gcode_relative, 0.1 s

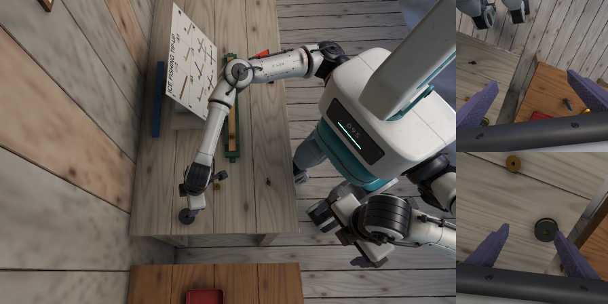R 638 -137 79, 23 -8 -97, 33 94 0, 84. L 360 200 322, 0 0 -100, 0 100 0, 128. Base. Camera 610 148 1074, -17 -35 -92, -86 51 -4

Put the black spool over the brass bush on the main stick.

T1 G91 G1 X9.3 Y6.1 Z-1.8 A-0.3 B-1.4 C3.4 S83.8
